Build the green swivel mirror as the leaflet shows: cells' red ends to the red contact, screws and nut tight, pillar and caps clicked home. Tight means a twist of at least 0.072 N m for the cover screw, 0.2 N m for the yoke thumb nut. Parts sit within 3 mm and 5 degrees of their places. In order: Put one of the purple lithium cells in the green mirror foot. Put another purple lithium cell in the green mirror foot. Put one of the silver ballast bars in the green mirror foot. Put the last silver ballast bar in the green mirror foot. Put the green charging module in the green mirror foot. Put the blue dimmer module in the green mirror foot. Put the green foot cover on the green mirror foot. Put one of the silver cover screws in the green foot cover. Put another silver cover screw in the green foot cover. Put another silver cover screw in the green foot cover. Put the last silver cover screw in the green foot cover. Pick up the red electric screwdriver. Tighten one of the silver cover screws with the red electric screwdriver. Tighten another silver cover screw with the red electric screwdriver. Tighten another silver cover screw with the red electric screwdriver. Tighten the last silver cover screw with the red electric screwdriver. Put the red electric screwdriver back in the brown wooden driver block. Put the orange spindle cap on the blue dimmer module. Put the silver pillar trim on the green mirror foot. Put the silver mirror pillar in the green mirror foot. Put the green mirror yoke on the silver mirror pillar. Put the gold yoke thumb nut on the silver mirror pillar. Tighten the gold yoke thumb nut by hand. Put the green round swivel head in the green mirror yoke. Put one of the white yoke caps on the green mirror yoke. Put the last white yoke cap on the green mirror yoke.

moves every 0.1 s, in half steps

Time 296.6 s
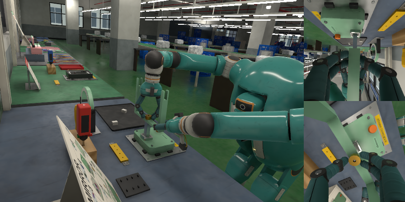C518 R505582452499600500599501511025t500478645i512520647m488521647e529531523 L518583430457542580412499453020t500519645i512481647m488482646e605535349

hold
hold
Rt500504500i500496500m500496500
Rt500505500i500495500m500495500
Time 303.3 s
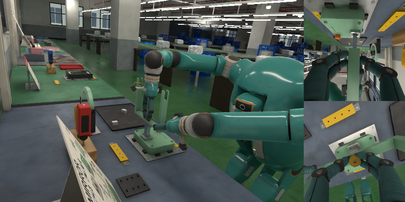C518 R505582452500600500483500599020t500480645i512515646m488520646e529530522 L518583429457542580412499453024t500521645i512479647m488480647e605535348

R502456502500488500500t500496500i500504500m500504500 L521478463t500505500i500495500m500495500
R500454498502458500500t500494500i500509500m500505500 L533464436t500508500i500493500m500493500
R493468497502424500500t500496500 L544452417
R491474498502410500500 L543438413m500496500
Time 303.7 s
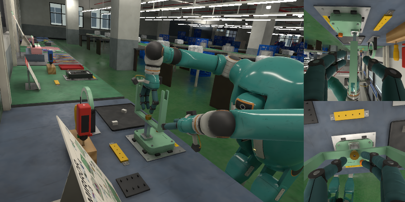C518 R504573451500600500446500584032t500475645i512523646m488524646e529526521 L526574414457542580412499453038t500528645i512473647m488473647e616530342

R492476500500406500500e501484494 L537424416
R492476500500404500500 L533416424
R492476500502406500500 L526418431
R491476498502406500500 L521442444
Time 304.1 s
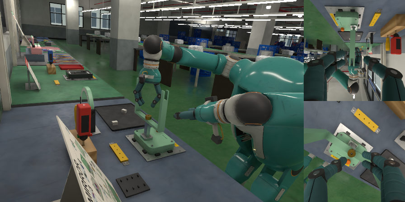C518 R502568451500600500404500527033t500475645i512525646m488525646e530523520 L532557398457542580412499453040t500529645i512472647m488472647e629522338

R491476498500404500500 L514468460
R489476498500404500500 L506488480
R491476498502406502500e504482491
R492476500502406502500e504480491
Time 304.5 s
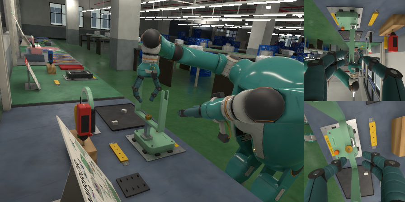C518 R501563451500600500406500465033t500475645i512525646m488525646e530521518 L534554394457542580412499453040t500529645i512472647m488472647e632520338

R492476500502404500500
R491476498502404500500 L500502500
R491476498500406500500
R491476498500406500500
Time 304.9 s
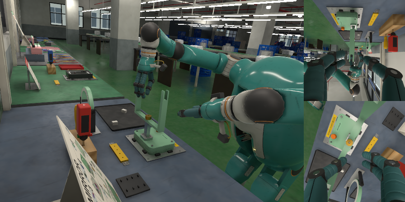C518 R498557451500600500462499408033t500475645i512525646m488525646e531519515 L534554394457542580412499453040t500529645i512472647m488472647e632520338

R492476500502404500500
R492476500502404500500e503482487
R491476498502404500500e506480489
R491476498502404500500
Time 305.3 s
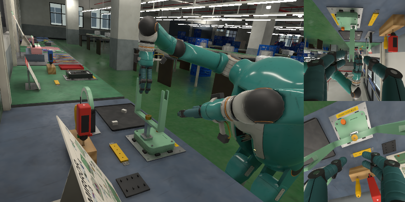C518 R497552450500600500533500406033t500475645i512525646m488525646e532516513 L534554394457542580412499453040t500529645i512472647m488472647e632521338

R493474497500404500500
R491476498500404500500
R492476500502406502500e508476488
R491476498502406502500e512468489
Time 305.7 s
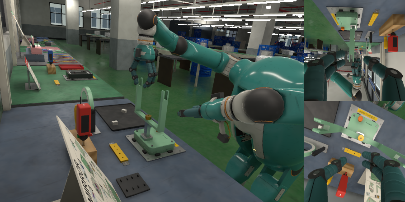C518 R495546450500600500587500452033t500475645i512525646m488525646e533512510 L534554394457542580412499453040t500529645i512472647m488472647e632521338

R492476500500406500500
R492476500500406500500
R489476498502404500500
R491476498502406502500
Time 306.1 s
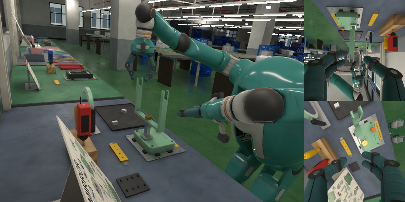C518 R493541449500600500598500521033t500475645i512525646m488525646e535508506 L534554394457542580412499453040t500529645i512472647m488472647e632520338

R493478497502410502500
R494482499500428502500
R496488499500452500500
R496494501502474500500
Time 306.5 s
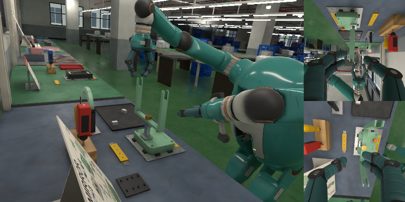C518 R492538449500600500579500562033t500475645i512525646m488525646e537506503 L534554394457542580412499453040t500529645i512472647m488472647e632520338

hold
hold
hold
B502498499
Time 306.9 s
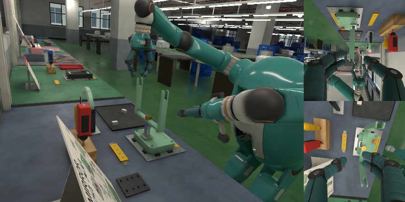C518 R492537449500600500576500565033t500475645i512525646m488525646e537506502 L534554394457542580412499453040t500529645i512472647m488472647e632520338

B509494496
B519488491
B529481487
B537475483
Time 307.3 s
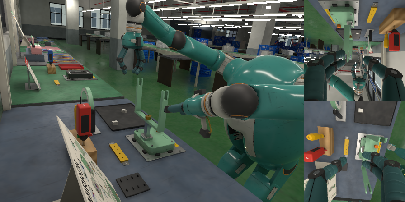C518 R480537456499600501578500562033t500475645i512525646m488525646e529506507 L521554400459542581410499456040t500529645i512472647m488472647e620520340

L495502503 B543470480
B547467478
B549466477
B550465477
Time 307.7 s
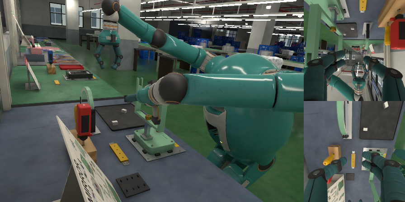C518 R457537473499600500582500557033t500475645i512525646m488525646e507506521 L494554414465542583408499461040t500529645i512472647m488472647e587520349

R500500500 B548467478
B544469479
R504498499 B539473481
B532478485
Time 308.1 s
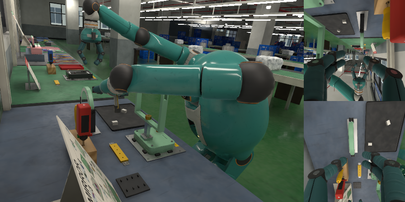C518 R431538493500600500586500552033t500475645i512525646m488525646e487506537 L464554432471543586405499468040t500529645i512472647m488472647e556520359

B524484489
B515490493
hold
hold
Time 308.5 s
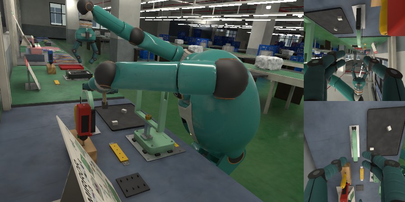C518 R425538499500600500587500550033t500475645i512525646m488525646e480506542 L457554437472542586405499470040t500529645i512472647m488472647e544520363

hold
hold
hold
hold
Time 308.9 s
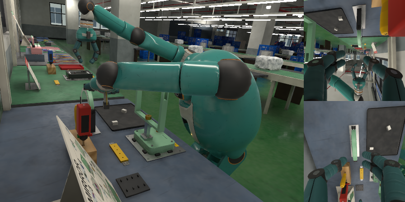C518 R426538498500600500587500550033t500475645i512525646m488525646e480506542 L458554437472542586405499469040t500529645i512472647m488472647e545520363

hold
hold
hold
hold
R499524496t500497500i500502500m500502500
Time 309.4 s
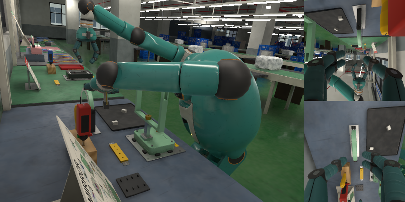C518 R426537498500600500587500550033t500475645i512525646m488525646e480506542 L458554437472542586405499469040t500529645i512472647m488472647e545520363

R498550492
R497582495
R497598497
R500588498498500498500
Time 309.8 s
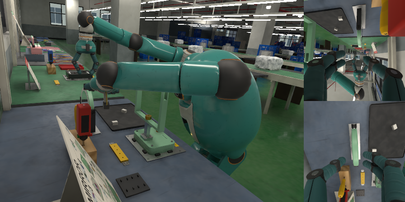C518 R426554497500600501587500550038t500472645i512527646m488527647e477516547 L458554437472542586405499469040t500529645i512472647m488472647e545520363

R500560500
R500530500
R500510500
hold
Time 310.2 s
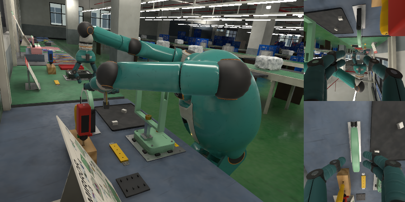C518 R426562497500600500587500550038t500472645i512527646m488527647e476521549 L458554437472542586405499469040t500529645i512472647m488472647e545520363

hold
R502510502
R505520503
R504530501500498500500e498510511
